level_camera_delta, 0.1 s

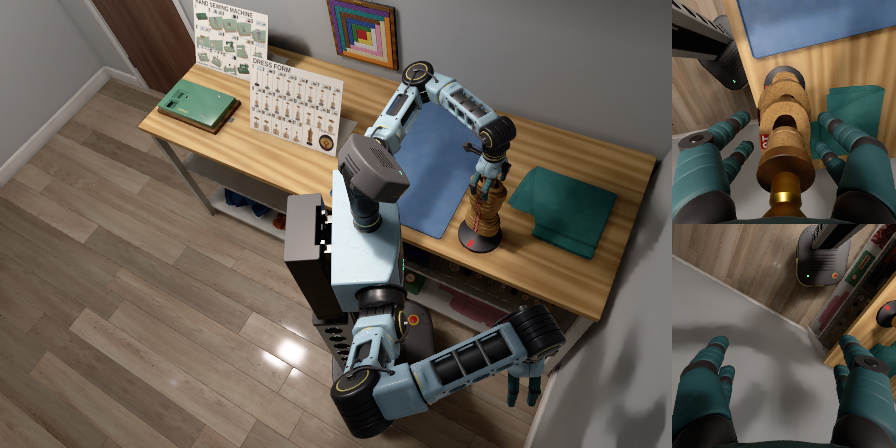R 192 1014 245, 0 100 0, 1 0 100, 112, tips 19 -66 131, 19 66 131, -19 66 131, -19 -66 131. L 247 1203 808, 0 100 -1, 68 0 73, 70, tips 19 43 131, 19 -43 132, -19 -43 131, -19 43 131. Base. Camera 1504, -14 85 51, 99 16 0

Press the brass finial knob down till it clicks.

R503499502500500500500i500500500m500500500 L501493501501500500501t500500500i500499499m500500500r500500500 B500500500
